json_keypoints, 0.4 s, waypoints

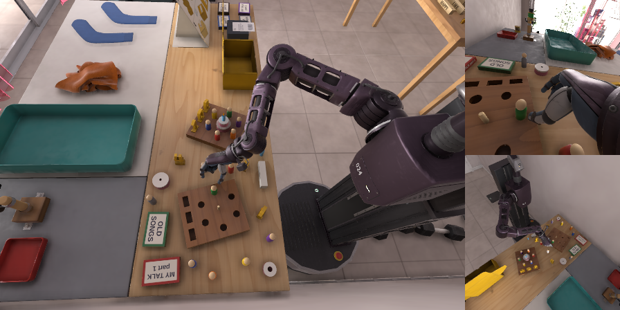R 557 -109 68, 25 43 -87, 89 -45 4, 31, tips 13 10 105, 13 70 105, 6 37 61, -9 35 53, -19 34 48. Camera 554 181 775, -10 -46 -88, -99 14 4
{"arm": {"points": [526.1, -160.8, 172.2, 533.8, -97.6, 67.3, 579.3, -120.5, 69.2], "thumb": [13.1, 9.8, 104.5], "index": [12.8, 69.6, 105.4], "middle": [5.6, 37.0, 61.1], "ring": [-8.8, 34.5, 53.5], "little": [-18.7, 33.8, 48.1]}}

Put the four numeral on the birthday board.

{"arm": {"points": [585.8, -136.9, 191.7, 568.9, -118.0, 71.5, 617.7, -136.2, 73.1], "thumb": [13.2, 8.9, 104.5], "index": [12.8, 70.3, 105.3], "middle": [5.6, 37.1, 61.9], "ring": [-8.8, 34.5, 54.5], "little": [-18.4, 33.8, 48.5]}}
